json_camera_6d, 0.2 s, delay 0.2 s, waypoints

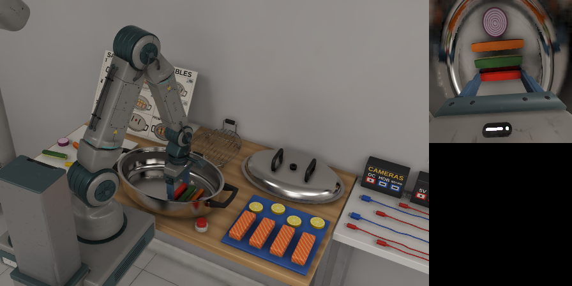R -121 156 1622, -5 83 55, -46 47 -75, 87. Base. Camera 1067, 4 -83 -56
{"arm": {"position": [-0.121, 0.156, 1.622], "rotation": [0.886, 0.289, -0.363, -0.462, 0.472, -0.751], "gripper": 0.087}, "base": [0.000, 0.000, 0.000]}

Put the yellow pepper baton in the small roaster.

{"arm": {"position": [-0.122, 0.162, 1.627], "rotation": [0.884, 0.290, -0.368, -0.466, 0.472, -0.748], "gripper": 0.100}, "base": [0.000, 0.000, 0.000]}
